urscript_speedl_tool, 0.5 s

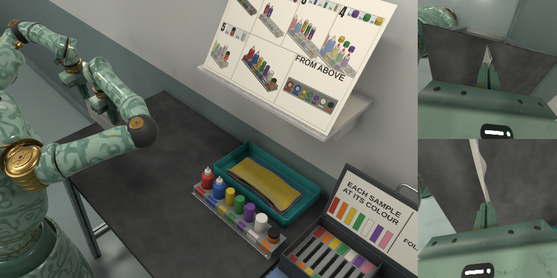R -333 794 1006, 7 100 7, 71 -10 70, 2. L -479 795 1165, 8 99 7, 72 -11 69, 2. Base. Camera 962, 0 66 75, 100 0 0

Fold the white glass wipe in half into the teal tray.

speedl(in_tool([-0.002, 0.151, -0.002, -0.34, 0.00, 0.02]), a=5) # right
rq_move(254) # right
speedl(in_tool([-0.002, 0.152, -0.001, -0.35, 0.01, 0.00]), a=5) # left
rq_move(254) # left
set_base([0.000, 0.000, 0.000])
